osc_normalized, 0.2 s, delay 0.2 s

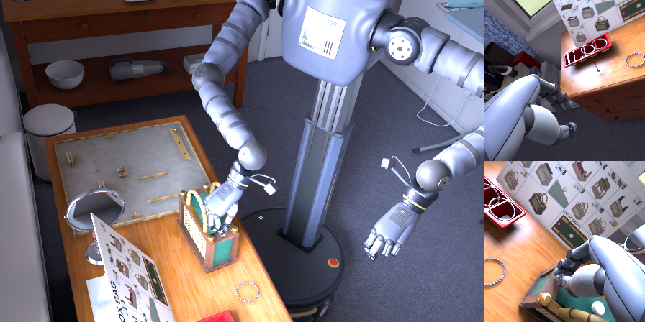R 577 50 158, -2 8 -100, 96 -28 -4, 0, tips 17 45 124, 24 53 125, 7 52 125, -10 42 59, -22 41 53. L 461 420 272, 0 0 -100, -98 17 0, 21, tips 15 -29 125, 24 -65 125, 6 -65 125, -10 -40 66, -21 -39 59. Base. Camera 1312 550 1202, -63 -40 -67, -60 79 9

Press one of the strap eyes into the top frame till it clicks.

[0.001, 0.001, -0.017, 0.000, 0.000, -0.007, 1.00, 0.000, 0.000, 0.000, 0.000, 0.000, 0.000, 0.000, 0.000, 0.000, 0.000, 0.000, 0.000, 0.000, 0.000, 0.000, 0.000, 0.000, 0.000, 0.000, 0.000, 0.000, 0.56, 0.000, 0.000, 0.000, 0.000, 0.000, 0.000, 0.000, 0.000, 0.000, 0.000, 0.000, 0.000, 0.000, 0.000, 0.000, 0.000, 0.000, 0.000]
